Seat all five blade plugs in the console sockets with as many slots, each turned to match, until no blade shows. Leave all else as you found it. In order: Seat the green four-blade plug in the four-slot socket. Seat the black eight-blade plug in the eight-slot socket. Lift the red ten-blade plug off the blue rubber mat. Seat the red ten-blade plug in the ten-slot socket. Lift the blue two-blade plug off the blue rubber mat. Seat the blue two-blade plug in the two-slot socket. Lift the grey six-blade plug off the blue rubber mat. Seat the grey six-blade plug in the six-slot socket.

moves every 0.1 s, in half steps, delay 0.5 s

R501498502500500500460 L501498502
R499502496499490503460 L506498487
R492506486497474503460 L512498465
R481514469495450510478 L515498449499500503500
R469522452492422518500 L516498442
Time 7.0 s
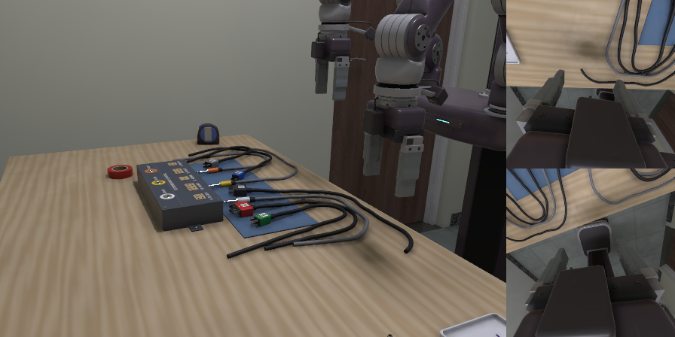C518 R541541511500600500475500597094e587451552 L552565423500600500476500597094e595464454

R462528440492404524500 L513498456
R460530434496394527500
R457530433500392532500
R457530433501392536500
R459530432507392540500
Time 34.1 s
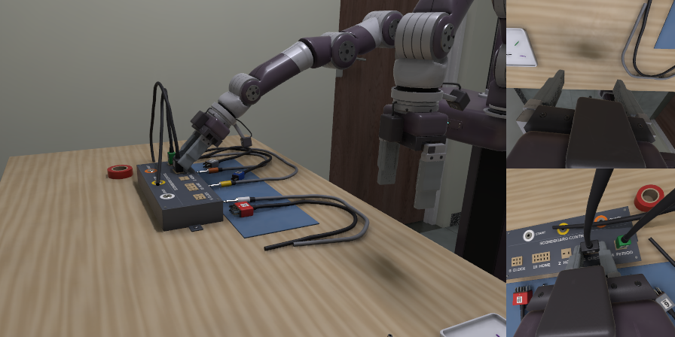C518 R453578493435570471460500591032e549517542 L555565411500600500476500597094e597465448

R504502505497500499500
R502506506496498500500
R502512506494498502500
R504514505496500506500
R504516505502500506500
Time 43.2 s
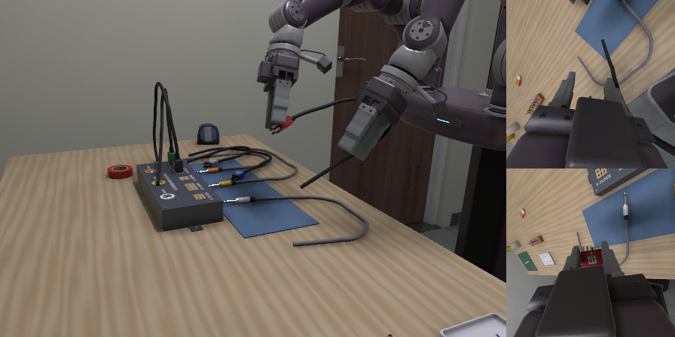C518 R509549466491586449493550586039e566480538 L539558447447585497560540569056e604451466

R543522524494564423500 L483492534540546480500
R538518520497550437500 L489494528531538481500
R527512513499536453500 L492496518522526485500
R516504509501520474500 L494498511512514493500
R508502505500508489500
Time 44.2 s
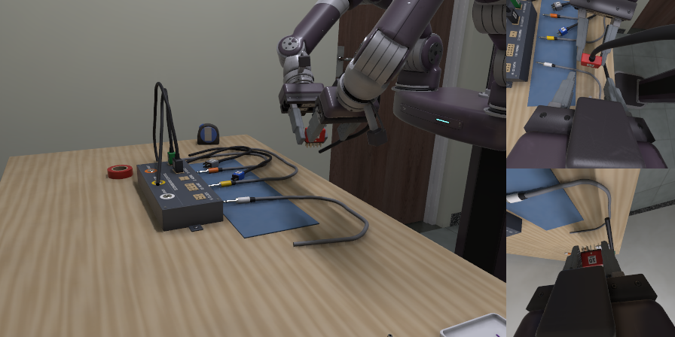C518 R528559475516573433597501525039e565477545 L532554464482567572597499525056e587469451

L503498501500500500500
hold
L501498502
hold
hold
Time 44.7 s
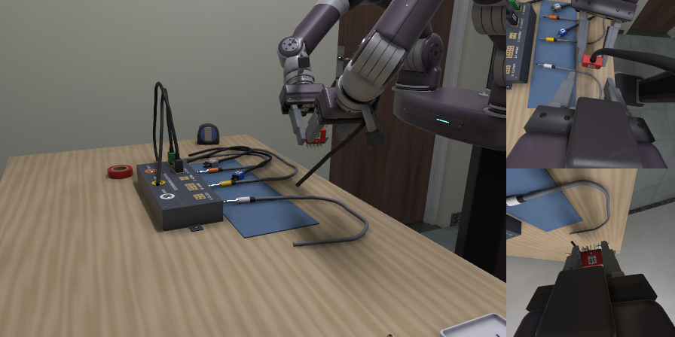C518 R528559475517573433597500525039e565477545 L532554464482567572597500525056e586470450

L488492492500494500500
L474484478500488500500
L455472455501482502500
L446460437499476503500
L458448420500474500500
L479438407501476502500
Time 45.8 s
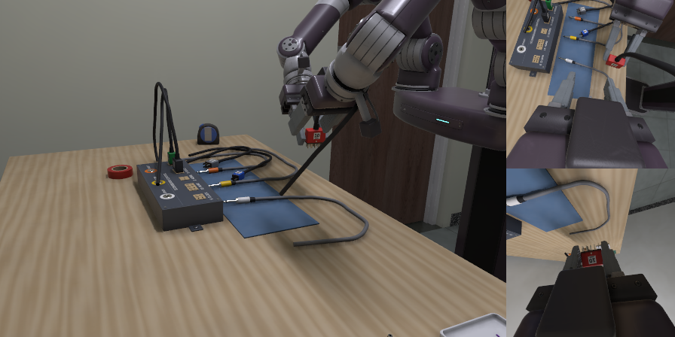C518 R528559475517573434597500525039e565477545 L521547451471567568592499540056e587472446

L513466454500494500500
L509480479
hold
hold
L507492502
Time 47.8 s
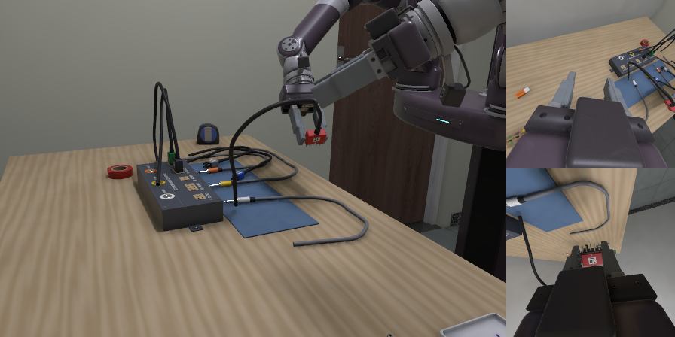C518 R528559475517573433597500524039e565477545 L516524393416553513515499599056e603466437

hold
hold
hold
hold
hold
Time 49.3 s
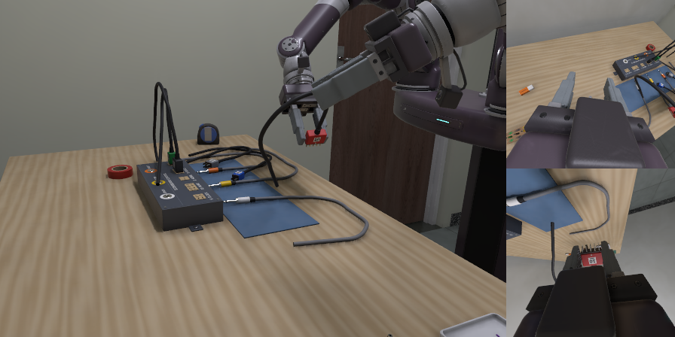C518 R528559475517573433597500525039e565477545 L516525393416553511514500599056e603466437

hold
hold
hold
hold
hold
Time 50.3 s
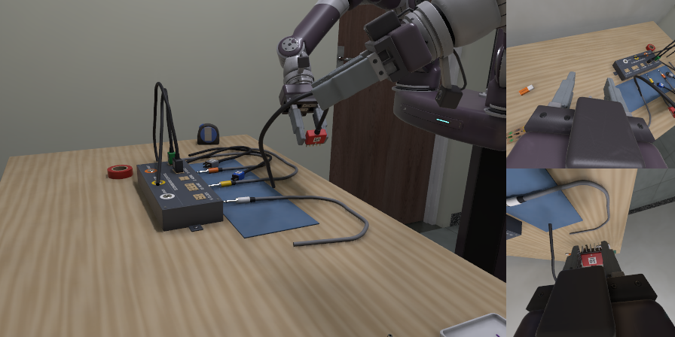C518 R528559475517573433597500525039e565477545 L516525393416553511514500599056e603466437

R508486482471524496500 L505496502500502500500
R508484477464528497500 L519500505499512498500
R508482476463530499500 L538506511498528494500
R508482476461532500500 L568516517496550489500
R510484475462530502500 L593524518495568487500
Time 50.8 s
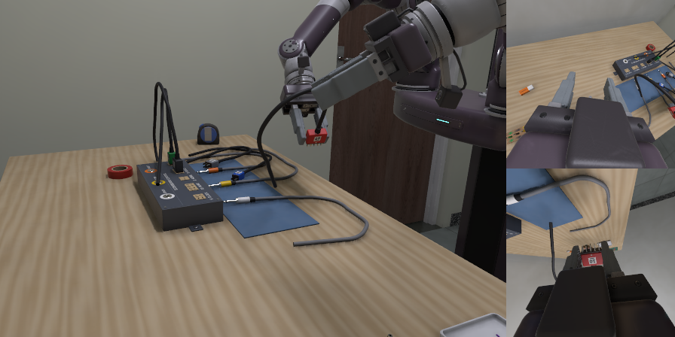C518 R528559474515569429598500521039e566477545 L516525393416553511514500599056e603466437

R508484476464528505500 L607528521493576488500
R507486478468526506500 L605528522493576488500
R503488486474520504500 L583520520495562491500
R503492492482514503500 L557514515498544494500
Re517518504 L530506510499522496500e494526485
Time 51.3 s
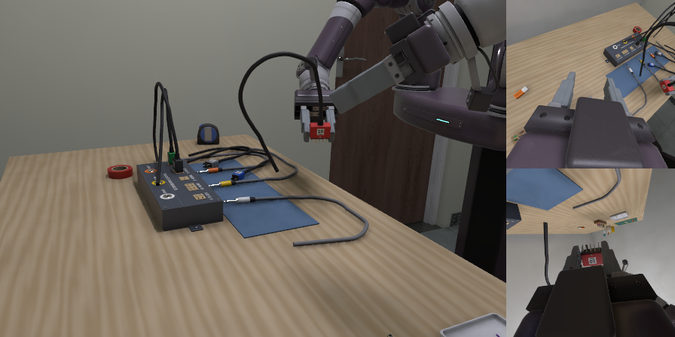C518 R530555467495543410600500494039e571479547 L526527395424557531539501592056e605468433

R503496501 L513502506499508498500
L505498507
hold
hold
hold
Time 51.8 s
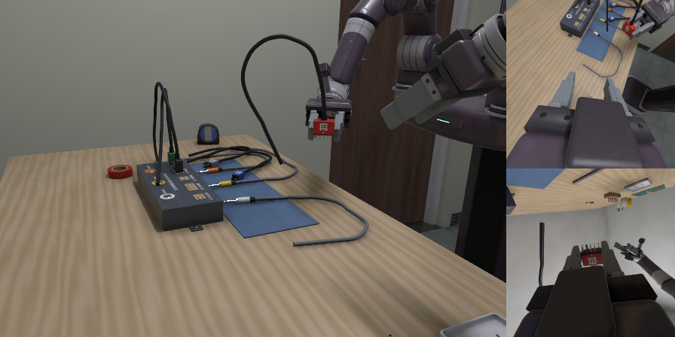C518 R531552462477521405597500476039e576485545 L547532399453564561580500561056e606481423

hold
hold
hold
hold
hold
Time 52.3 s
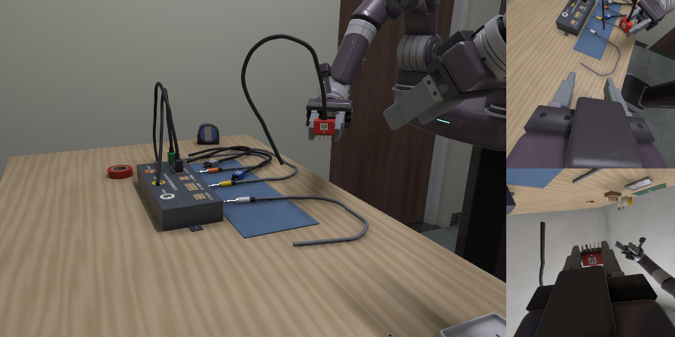C518 R531552462477521405597500476039e578487546 L547533399454564562580500559056e606482423

hold
hold
L496502519497508499500
L489506538497518499500
L479514568497530497500
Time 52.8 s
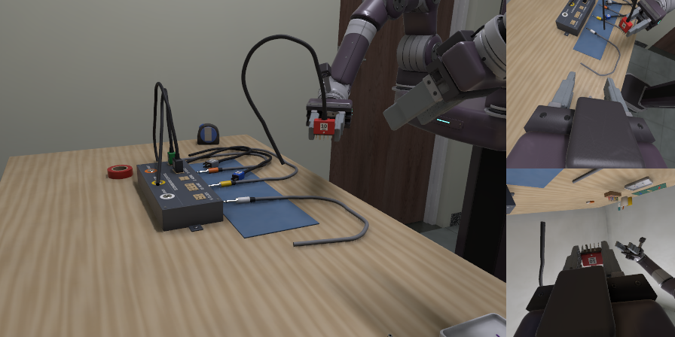C518 R531552462477521405597500476039e578487546 L547533399454564562580500559056e606482423

L471520592495540498500
L465526610493548498500
L463526617493554498500
L464528619493556498500
L464528619493554498500
L466526612494550500500
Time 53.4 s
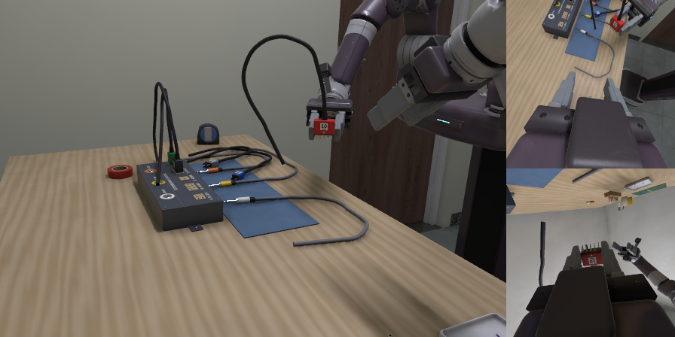C518 R531552462477521405597500476039e578487546 L543536412468566568591500542056e600481427

L467524605496548500500
L475518580497536499500
L486510553498522501500
L495502526499510503500
hold
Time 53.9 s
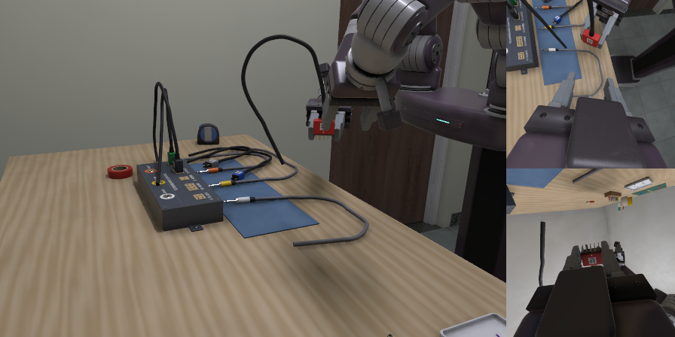C518 R531552462477521405597500476039e578487546 L533544441503571571600500495056e583482441

L503498501500500500500
hold
hold
hold
hold
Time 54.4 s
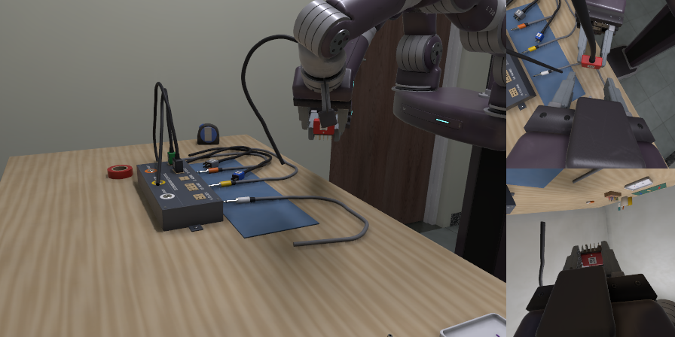C518 R531552462477521405597500476039e578487546 L530547453517572567597500476056e577485448

L503504514499500498500
L505508524498500494500
L507510536498500494500
L509510541498500494500
L509508535
L507502525
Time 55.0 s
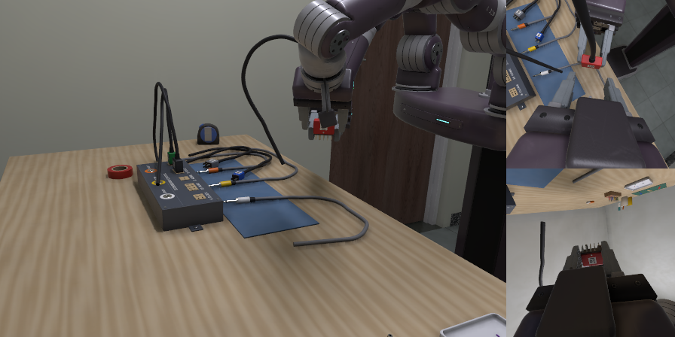C518 R531552462477521405597500476039e578487546 L530547453517572568597500476056e577485447

L503498514
L502498506
hold
hold
L501498504500500500460
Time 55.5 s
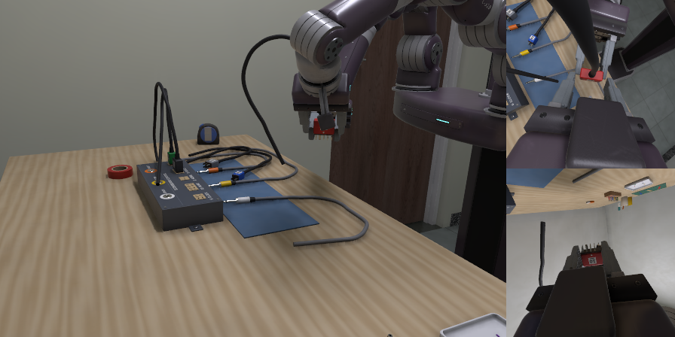C518 R531552462477521405597500476039e578487546 L531550462520572567597495476056e576481452

L501498504500500500460
L503498501500500500460
L503498501500500500490
L503498501500500500490
L501498502500500500490
hold
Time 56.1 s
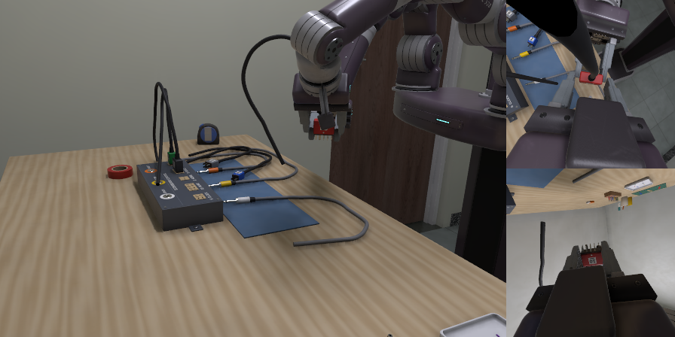C518 R531552462477521405597500476039e578487546 L531550462520572567597495476047e576481453

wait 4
R503498503498500501511
hold
hold
hold
R503496507502500499500 L500496500500498500500
R505494519506500500500 L498492494500496500500
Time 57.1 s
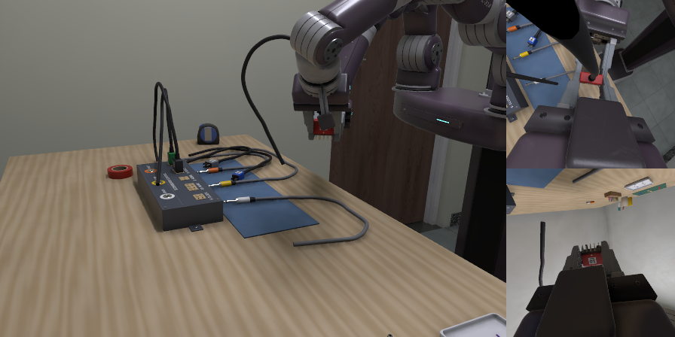C518 R531552462477521405597500476039e578487546 L531550462520572567597495476039e576481452

R508490538513500501500e518476525 L486492491499484503500
R511488556521500505500e528466539 L467498487497462503500
R504492567534496521500e529456542 L446508488497436503500
R491498572549490543500e524450536 L428522491497410503500e510480494
R479508574559482559500 L415532492497394503500e523462510
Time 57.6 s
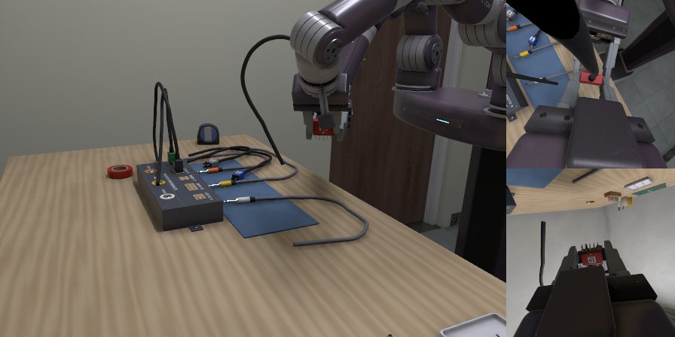C518 R532552463477522405597500476050e578487546 L531550462520572567597495477039e576481452

R471512575569474568500 L412534493497388503500
R467512575573464568500 L412530493497388503500
R467514575576456565500 L414534492496388501500
R465514576575450557500 L414534492496388500500
R462514574573446551500 L415534492496388500500
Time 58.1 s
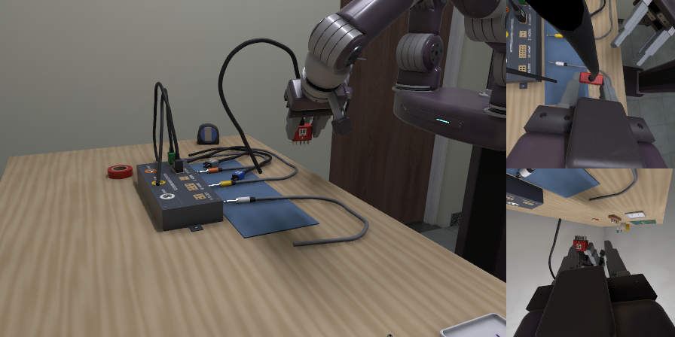C518 R531551478473543414595527484050e585477555 L518553459484573566596496528039e579478450

R460516580569438551500 L417534495496392500500
R459516584559430554500 L422534504496402501500
R459518589555424558500 L428528519498422501500
R460518590552422562500 L437518537499450503500
R462518590551422560500e510540532 L444514549499476503500
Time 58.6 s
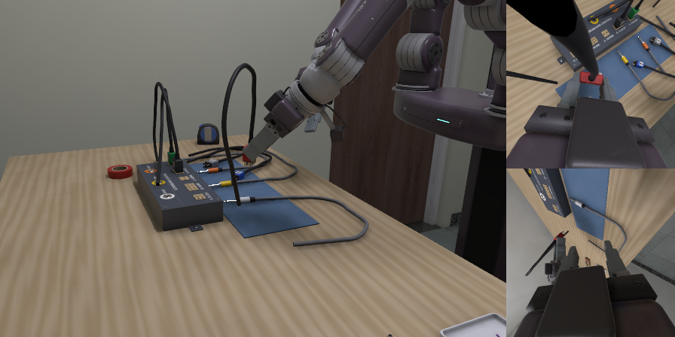C518 R523555497466573440559566546050e586468559 L494563457437575521528497596039e580472461

R463518587552424557500e503532529 L447510552499490503500
R467516575546436549500e495522521 L458510546
R475512552535454536500e492514514 L471506535
R488506530521474522500e494508507 L483502522
R497502514e496502501
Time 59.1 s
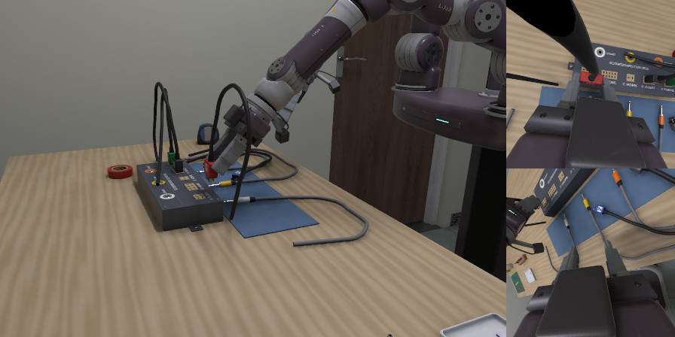C518 R511559519458579455481541589050e585469564 L475571461438575475462500593039e567485478

Re497502499
hold
R502498499500500500500
hold
hold
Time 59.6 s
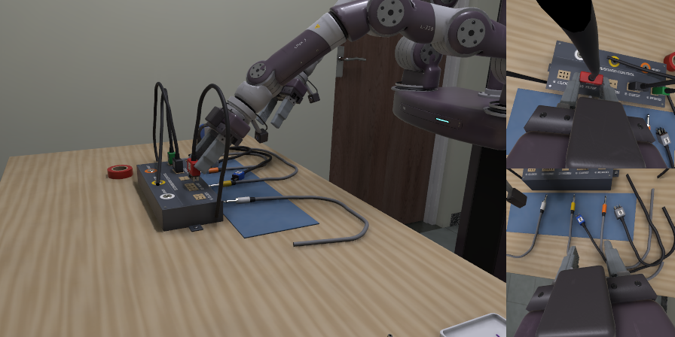C518 R504563533450577459437500577050e585474570 L466573470439574473460500592039e562496485

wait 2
R503498497 L504498499
hold
L504496499
L504496499
hold
L502500499499500498500
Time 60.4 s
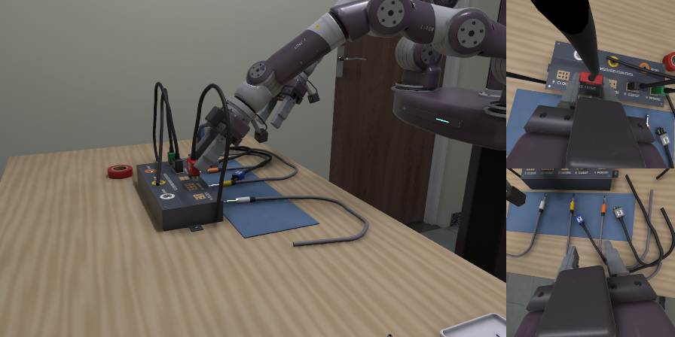C518 R504563533450577459437500578050e585474570 L466574470438574473460500592039e562496485

L499508496504502494500
L495516498509504490500
L496518500
L500512500503502497500
L502506499500500500500
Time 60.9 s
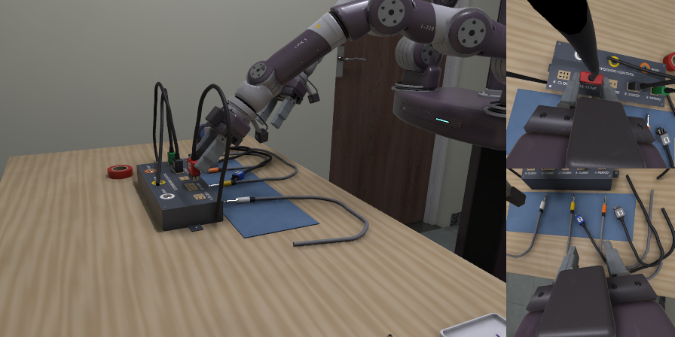C518 R505563533450577459437500578050e585474570 L466573469438574473460500592039e562495485

L504502499
L503504501
hold
L500502500
L501502497
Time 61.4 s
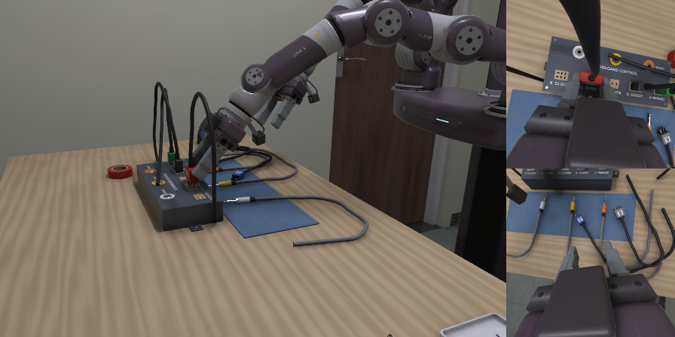C518 R504563533450577459437500578050e585474570 L465577469442579478462498592039e561500483

L501502497500502500500
L500502500
L503506501
L503510501
hold
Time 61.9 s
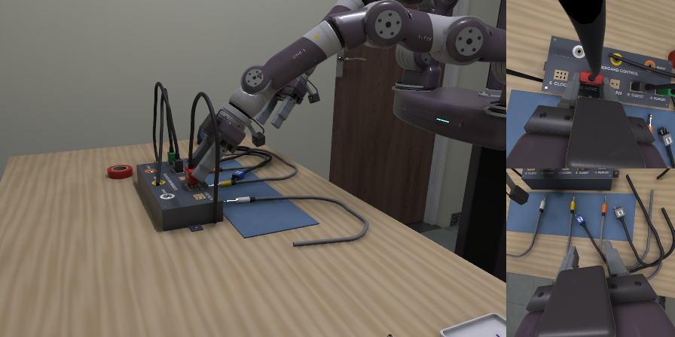C518 R505563533450577459437500578050e585474570 L465578469442578477461498592039e560501483

L503510501
L503510501501500497500
hold
hold
hold
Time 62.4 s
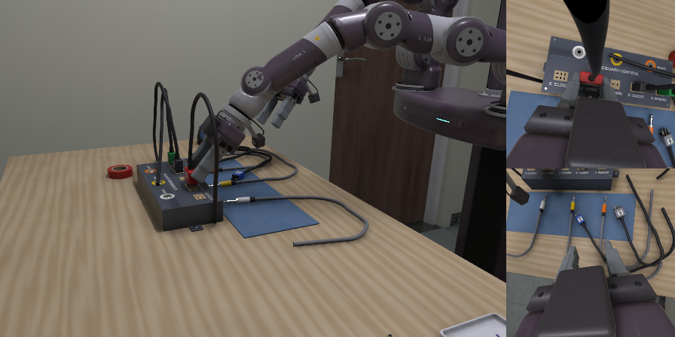C518 R505563533450577459437500578050e585474570 L465578469441578477461498592039e560502483

hold
L503510501499502496500
L503514501498500494500
L504518499496500500500
L504518500496502506500
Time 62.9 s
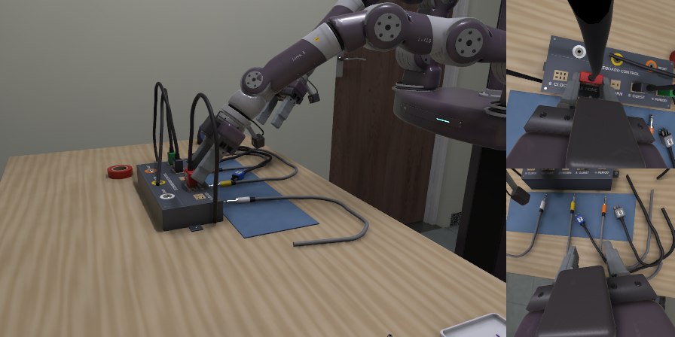C518 R505563533450577459437500578050e585475570 L465579469442578477461498592039e560502483

L504520500503502507500
L504520499511502502500
L503520497512500493500
L502520499509500484500
L503520501501502485500
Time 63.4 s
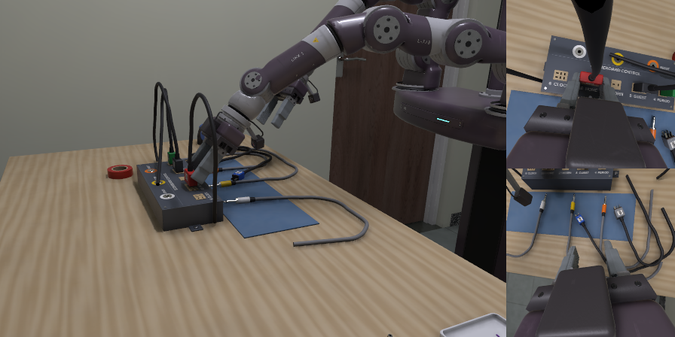C518 R505563533450577459437500578050e585475570 L465579469440576474461501592039e560503484

L503520501492502490500
L504520500490502502500
L504520500493502509500
L504520500503502507500
L506520498511500502500
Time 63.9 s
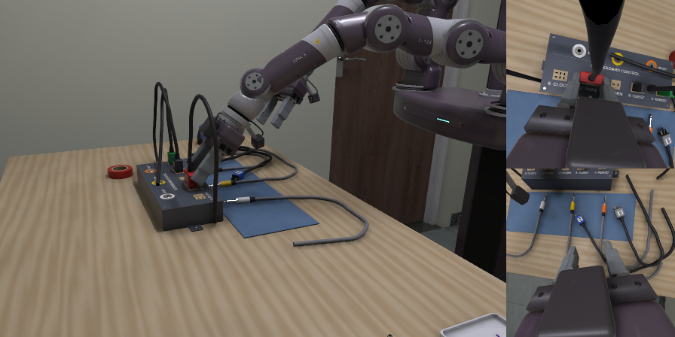C518 R505563533450577459437500578050e585475569 L464579469444580479461496592039e560503482

L503520497514500492500
L504518499509500486500
L503520501501502487500
L503520503492502490500
L504518500489500498500
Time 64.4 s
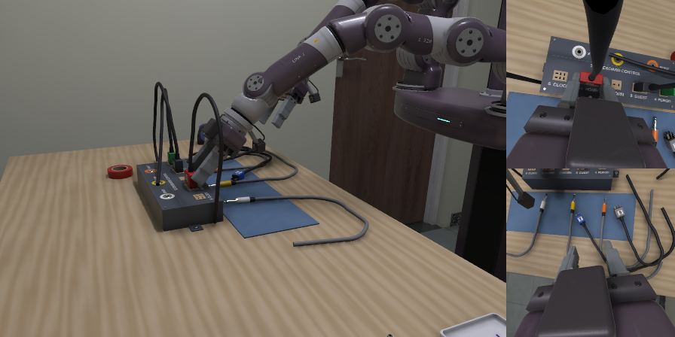C518 R505563533450577459437500577050e585475569 L465580469439576476462498592039e560503484

L504518500494500507500
L506518500504502509500
L506518498512502504500
L503516497510500494500
L504516499506500487500
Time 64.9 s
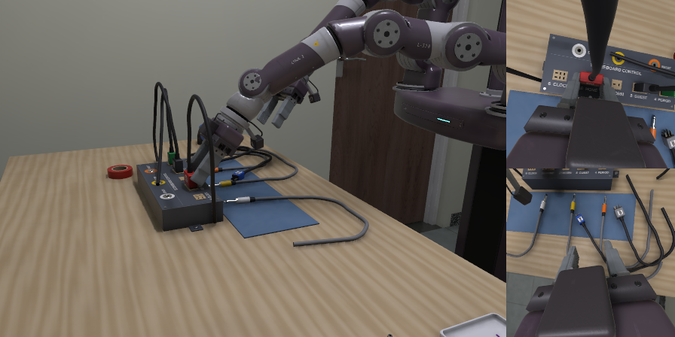C518 R505563533450577459437500578050e585475570 L464580469443578475461502592039e560505484

L503516501
L505516502499502496500
L505506502497500499500
L504498500
L504496500
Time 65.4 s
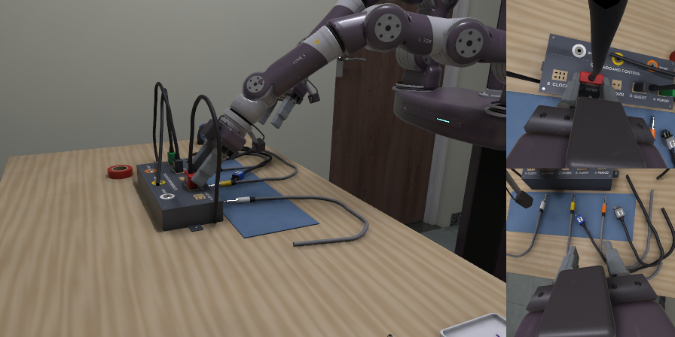C518 R505563533450577459437500578050e585475569 L464580469441578478461497592039e560503483

hold
hold
hold
hold
hold
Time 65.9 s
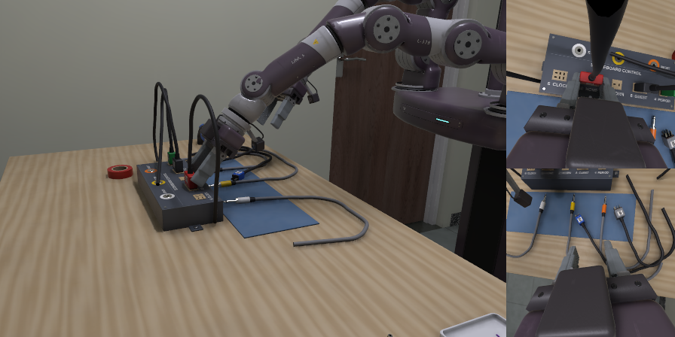C518 R504563533450577459437500578050e585475569 L464580469442578477461498592039e560503483

hold
L503502503497500499500
L503506501495498498500
L504510500491498504500
L504514500492500507500
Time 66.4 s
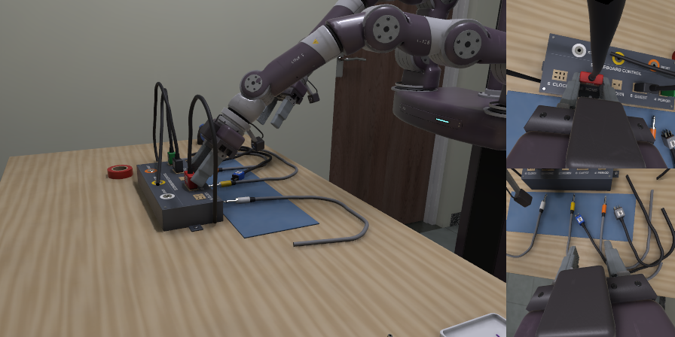C518 R504563533450577459437500578050e585474570 L464580469442578477461498592039e560503483

L504514500502500506500
L504514499511500502500
L504514499513500495500
L502514499510500488500
L503514501503500486500
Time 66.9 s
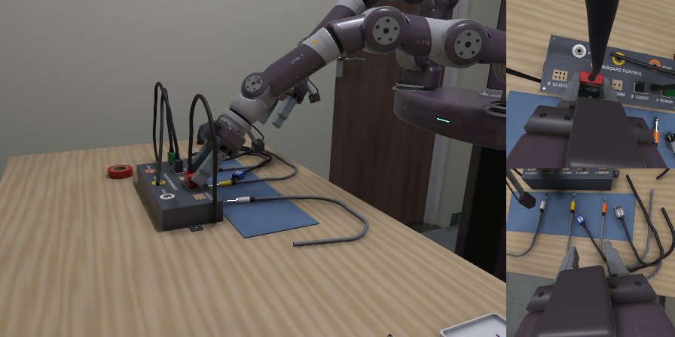C518 R505563533450577459437500578050e585474570 L465581469439575473461502592039e560504485

L503514503495500491500
L503512501491498499500
L504512500496500506500
L504512500501500504500
L503510501506500498500
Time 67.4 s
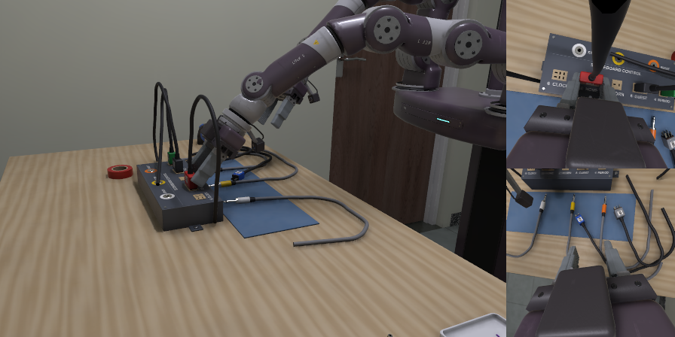C518 R505563533450577459437500578050e585475569 L464581469442578477461498592039e560504483

L503502501
L503494501
L503492501
hold
hold
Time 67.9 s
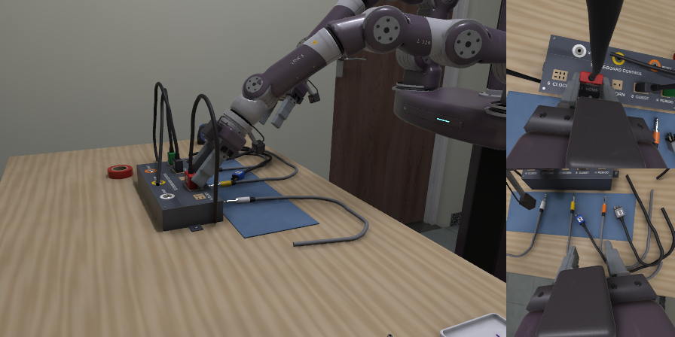C518 R505563533450577459437500578050e585475570 L465581469441576475461500592039e560504484

hold
hold
hold
R503498501500500500482 L503492503501500502511
hold
hold
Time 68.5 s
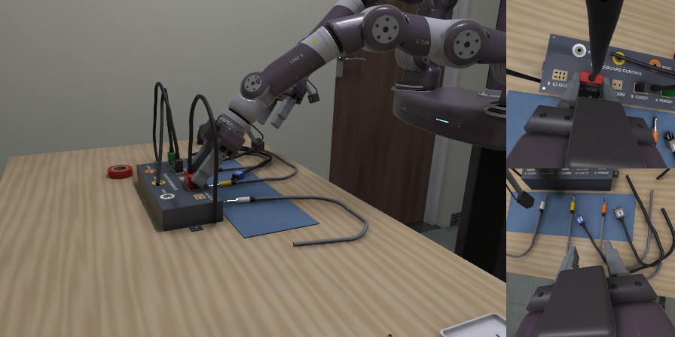C518 R504563533450577459437500578050e585474570 L464581469442577475461500592039e560503484

L506502500
R500500496 L504500499
R492502486501496502500 L509492501
R484506474501490502500 L517480504
R469512454500482500500 L533466513
R453516432500474500500 L548454520
R443520419500468500500 L568452527
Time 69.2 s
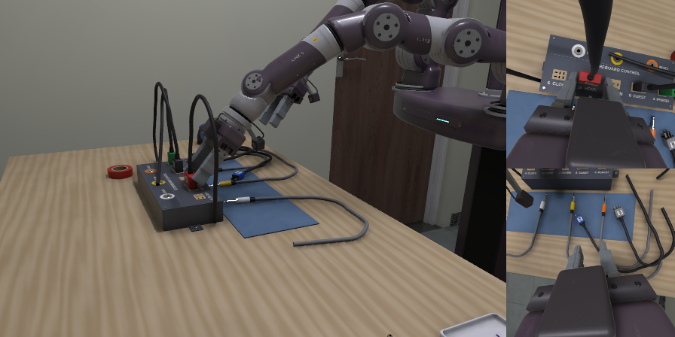C518 R505563533450577459437500578032e585474569 L465580469441577476461499592050e560502484

R441522413498468501500 L586456534
R447528424498472501500 L598462531500504500500
R459532437499476503500 L601466523498512501500
R476526460499484503500 L588474500498520501500e557440487
R490516480 L569480478498528501500
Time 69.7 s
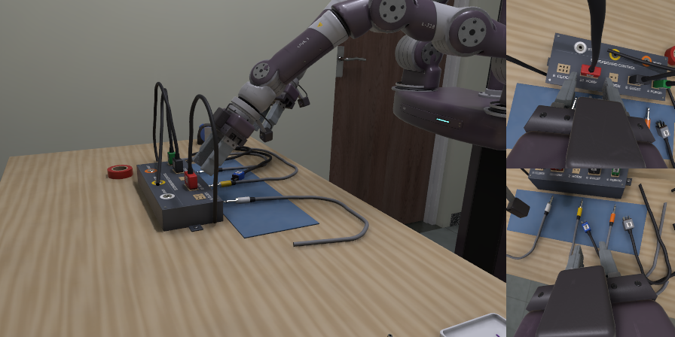C518 R498565523456577454428500569032e576478566 L470573472441577476461499592050e563491485

R495512493499498503500 L558484467500532500500
R499508496 L555484460500534500500
R501502497498500501500 L556486451499538496500
L553488448499538496500
L539490457499530498500e547524471
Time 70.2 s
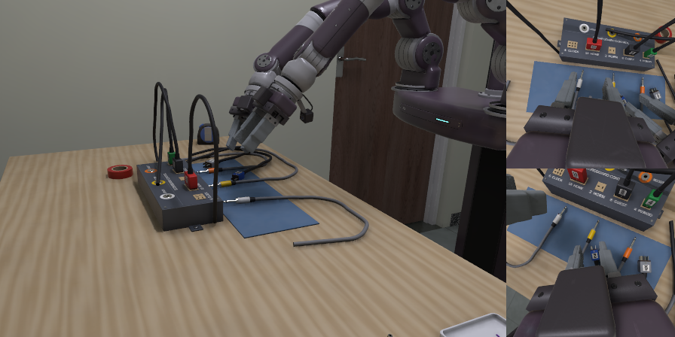C518 R485574506468577445414500550032e559492557 L494563477437576482471499596050e581469485

R501500502e500500500 L525492471500522500500e523510481
L512496487499512503500
L505498496498502507500
R503496501 L504496500498500507500
L504498500500500504500
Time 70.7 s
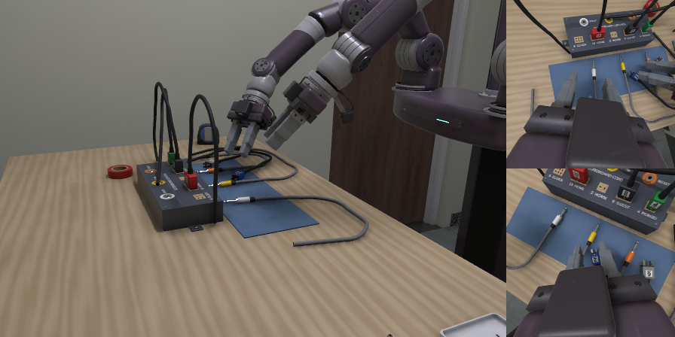C518 R485575505468577444413500550032e558494557 L506560467435576500500500600050e599475477

hold
hold
L501498502
hold
hold
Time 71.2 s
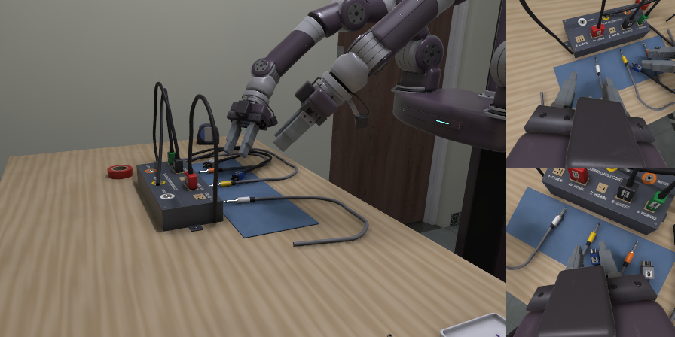C518 R485575505468577444413500550032e558494557 L510559463432573507510501599050e605478475

hold
hold
hold
R501498502 L501498502
L499498503
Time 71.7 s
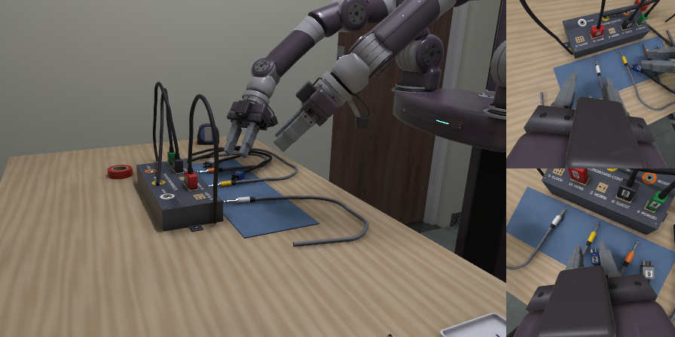C518 R485575505468577444413500550032e558494557 L509559463432573507510500599050e605478475

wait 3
R501508502
R501520502
R501536502
R501546502
R501546502
R503538501
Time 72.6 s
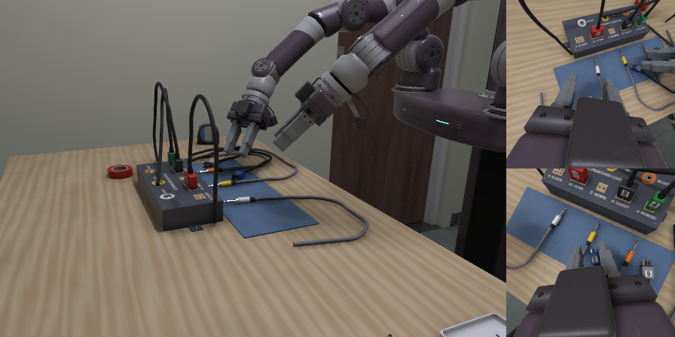C518 R485575505468577444413500550032e558494557 L509559463432573507510500599050e604478475

R503526503
R503516501
hold
R503500501
R503498501
